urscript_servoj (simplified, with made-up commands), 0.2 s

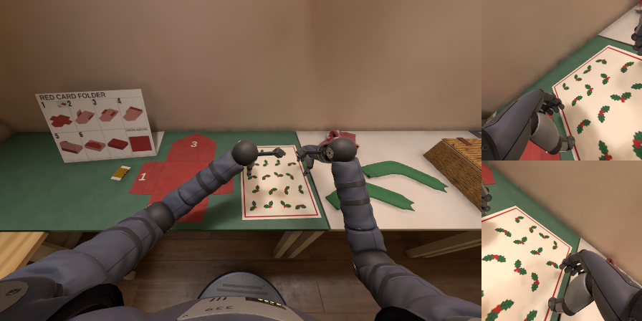R joints 23 19 -10 107 21 -89 12, 567 -226 64, -1 4 -100, 100 9 0, 59, tips 15 10 124, 21 84 125, 4 84 125, -12 85 122, -28 87 109. L joints 40 7 -50 100 6 -98 57, 546 -1 64, 1 -3 -100, -100 -9 0, 57, tips 15 -12 124, 21 -83 125, 4 -84 125, -12 -85 122, -28 -87 109. Torso joints 651. Base. Camera 128 4 580, 66 4 -75, 6 -100 0
right: servoj([0.4101, 0.3312, -0.1681, 1.8721, 0.3610, -1.5582, 0.2012])
right: rq_move(97)
right: set_thumb([0.015, 0.010, 0.124])
right: set_index([0.021, 0.084, 0.125])
right: set_middle([0.004, 0.084, 0.125])
right: set_ring([-0.012, 0.085, 0.122])
right: set_little([-0.028, 0.087, 0.109])
left: servoj([0.6983, 0.1265, -0.8774, 1.7502, 0.1010, -1.7050, 0.9861])
left: rq_move(104)
left: set_thumb([0.015, -0.012, 0.124])
left: set_index([0.021, -0.083, 0.125])
left: set_middle([0.004, -0.084, 0.125])
left: set_ring([-0.012, -0.085, 0.122])
left: set_little([-0.028, -0.087, 0.109])
set_torso([0.651])
set_base([0.000, 0.000, 0.0000])

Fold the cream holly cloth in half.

right: servoj([0.4083, 0.3312, -0.1688, 1.8730, 0.3592, -1.5575, 0.2018])
right: rq_move(96)
right: set_thumb([0.015, 0.010, 0.125])
left: servoj([0.6957, 0.1275, -0.8768, 1.7531, 0.1007, -1.7028, 0.9860])
left: rq_move(96)
left: set_thumb([0.015, -0.009, 0.124])
left: set_index([0.021, -0.084, 0.125])
left: set_ring([-0.012, -0.084, 0.122])
set_base([0.000, 0.000, -0.0001])
